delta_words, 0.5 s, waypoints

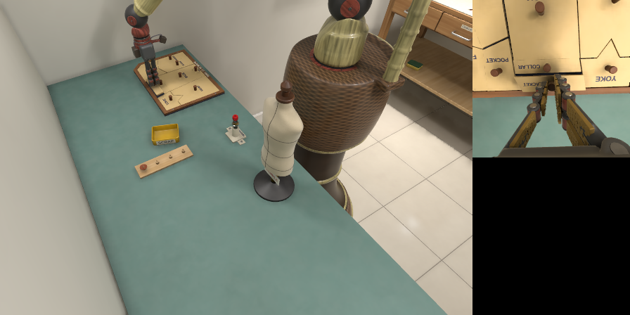R -372 800 1154, 0 100 0, 53 0 -85, 12. Base. Camera 852, -1 75 66, 100 1 0

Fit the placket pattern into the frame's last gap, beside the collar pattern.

R down 12 close 5 B500500500
